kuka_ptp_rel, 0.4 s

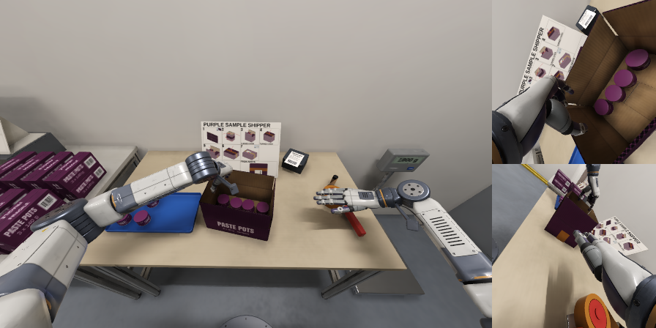R joints 6 52 -2 90 104 -79 -75, 463 -352 126, 8 27 -96, 28 92 28, 28, tips 56 104 75, 27 143 97, 4 150 106, -17 144 98, -39 120 88. L joints 57 35 -67 112 32 -80 31, 561 100 189, 15 24 -96, -85 52 0, 50, tips 15 -3 124, 15 -91 126, 6 -44 74, -10 -40 66, -21 -39 60. Torso joints 751. Base. Head 0 43. Camera 133 0 688, 73 0 -68, 0 -100 0

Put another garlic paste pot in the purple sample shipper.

R: PTP_REL {A1 -0.05, A2 0.04, A3 0.03, A4 0.14, A5 0.00, A6 0.04, A7 0.09}
R: GRIP(28.4)
L: PTP_REL {A1 -1.46, A2 13.59, A3 12.30, A4 -2.29, A5 23.21, A6 7.77, A7 -11.16}
L: GRIP(51.3)
